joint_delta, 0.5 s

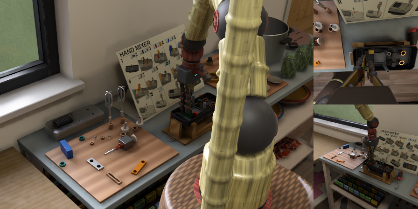R joints 44 41 30 73 0 36 -40, 504 -453 121, 0 0 -100, -7 -100 0, 3. Torso joints 377. Base. Camera -300 695 1038, 53 -64 -55, -75 -66 5

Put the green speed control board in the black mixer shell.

R500504500497500500501515 B500500500
